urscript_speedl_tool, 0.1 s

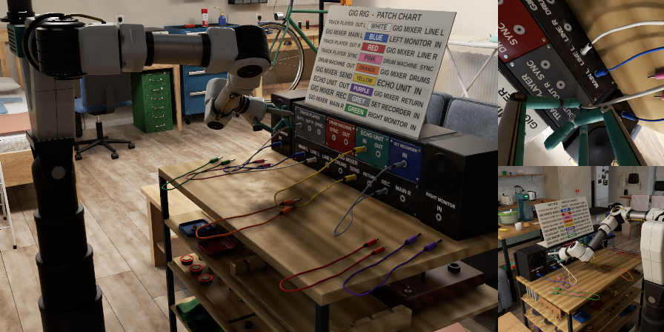R 135 452 1739, 78 47 42, -61 38 70, 27, tips 0 -8 177, -38 -21 122, -2 7 175. Base. Camera 569, -1 31 95, 100 2 0

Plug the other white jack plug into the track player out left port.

speedl(in_tool([0.013, 0.008, -0.008, -0.27, 0.57, -0.01]), a=5)
rq_move(238)
set_thumb([0.000, 0.000, 0.000])
set_index([0.000, 0.000, 0.000])
set_middle([0.000, 0.000, 0.000])
set_base([0.000, 0.000, 0.00])
